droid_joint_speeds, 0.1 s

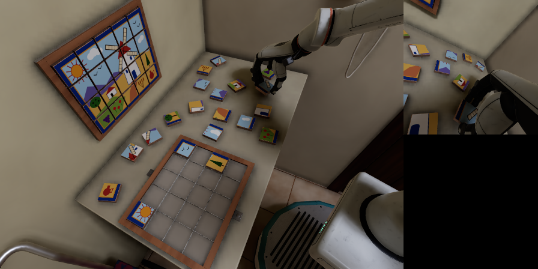R joints 26 6 120 21 23 -43, 584 -190 891, 0 0 -100, 98 -19 0, 49, tips 21 30 176, 34 101 178, 9 101 178, -14 58 81, -31 58 74. Torso joints 421. Base. Camera 291 413 1437, 46 -39 -79, -72 -69 -8

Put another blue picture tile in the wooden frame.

[-0.20, -0.13, 0.05, -0.63, -0.03, 0.90, 0.74, 0.000, 0.000, 0.000, 0.000, 0.000, 0.000, 0.000, 0.000, 0.000, 0.003, 0.016, -0.012, 0.000, 0.000, 0.000, 0.000, 0.000, 0.000, 0.00]
